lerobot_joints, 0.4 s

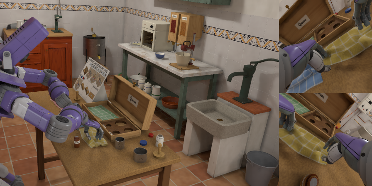R joints 94 61 -87 126 33 -68 74, 485 -187 47, 3 1 -100, 100 2 3, 26, tips 14 32 123, 22 75 125, 3 71 123, -13 83 122. L joints 102 22 -99 112 32 -87 98, 481 -17 28, 3 0 -100, -100 -2 -3, 37, tips 15 -21 124, 21 -73 125, 4 -73 126, -12 -74 122. Torso joints 412. Base. Camera -39 -1528 877, 48 80 -35, 87 -49 8
{"right_j1.pos": 94.2, "right_j2.pos": 61.4, "right_j3.pos": -86.7, "right_j4.pos": 125.6, "right_j5.pos": 33.2, "right_j6.pos": -67.8, "right_j7.pos": 74.1, "right_grip.pos": 27, "right_thumb_x.pos": 14.5, "right_thumb_y.pos": 32.2, "right_thumb_z.pos": 122.9, "right_index_x.pos": 22.4, "right_index_y.pos": 74.7, "right_index_z.pos": 125.4, "right_middle_x.pos": 3.0, "right_middle_y.pos": 71.0, "right_middle_z.pos": 123.1, "right_ring_x.pos": -12.6, "right_ring_y.pos": 82.6, "right_ring_z.pos": 121.9, "left_j1.pos": 101.7, "left_j2.pos": 21.7, "left_j3.pos": -98.7, "left_j4.pos": 112.0, "left_j5.pos": 31.9, "left_j6.pos": -86.5, "left_j7.pos": 97.6, "left_grip.pos": 39, "left_thumb_x.pos": 15.1, "left_thumb_y.pos": -20.8, "left_thumb_z.pos": 124.4, "left_index_x.pos": 20.8, "left_index_y.pos": -73.1, "left_index_z.pos": 125.5, "left_middle_x.pos": 4.3, "left_middle_y.pos": -73.3, "left_middle_z.pos": 125.6, "left_ring_x.pos": -12.3, "left_ring_y.pos": -73.5, "left_ring_z.pos": 121.6, "t1.pos": 411.8, "forward.pos": 0.0, "left.pos": 0.0, "turn_left.pos": 0.0}

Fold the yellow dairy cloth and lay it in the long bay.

{"right_j1.pos": 94.3, "right_j2.pos": 61.5, "right_j3.pos": -86.6, "right_j4.pos": 125.8, "right_j5.pos": 33.6, "right_j6.pos": -67.9, "right_j7.pos": 74.0, "right_grip.pos": 65, "right_thumb_x.pos": 14.3, "right_thumb_y.pos": 7.9, "right_thumb_z.pos": 123.5, "right_index_x.pos": 21.3, "right_index_y.pos": 85.5, "right_index_z.pos": 125.2, "right_middle_x.pos": 3.7, "right_middle_y.pos": 85.3, "right_middle_z.pos": 125.3, "right_ring_x.pos": -12.6, "right_ring_y.pos": 85.7, "right_ring_z.pos": 121.9, "left_j1.pos": 101.6, "left_j2.pos": 21.7, "left_j3.pos": -98.8, "left_j4.pos": 112.0, "left_j5.pos": 31.8, "left_j6.pos": -86.4, "left_j7.pos": 97.6, "left_grip.pos": 39, "left_thumb_x.pos": 15.0, "left_thumb_y.pos": -20.6, "left_thumb_z.pos": 124.4, "left_index_x.pos": 21.2, "left_index_y.pos": -73.6, "left_index_z.pos": 125.2, "left_middle_x.pos": 4.3, "left_middle_y.pos": -73.5, "left_middle_z.pos": 125.7, "left_ring_x.pos": -12.3, "left_ring_y.pos": -73.1, "left_ring_z.pos": 121.2, "t1.pos": 411.7, "forward.pos": 0.0, "left.pos": 0.0, "turn_left.pos": 0.0}
